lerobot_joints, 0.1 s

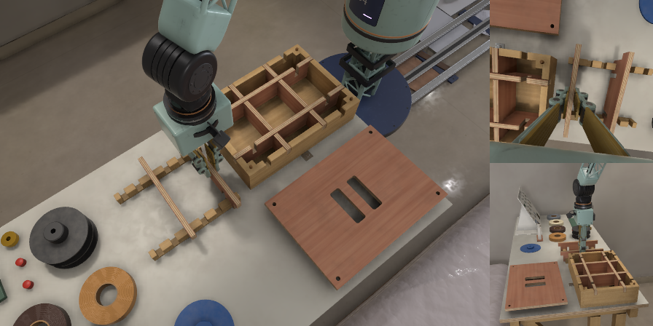R joints -14 50 91 0 39 -76, 862 211 888, 0 0 -100, 100 0 0, 11. Torso joints 147. Camera 997 595 1659, -24 -39 -89, -81 59 -4
{"j1.pos": -14.2, "j2.pos": 49.7, "j3.pos": 90.9, "j4.pos": 0.1, "j5.pos": 39.4, "j6.pos": -75.9, "grip.pos": 6, "t1.pos": 146.8}

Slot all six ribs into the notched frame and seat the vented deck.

{"j1.pos": -14.2, "j2.pos": 49.0, "j3.pos": 90.9, "j4.pos": 0.1, "j5.pos": 40.0, "j6.pos": -75.9, "grip.pos": 0, "t1.pos": 146.8}
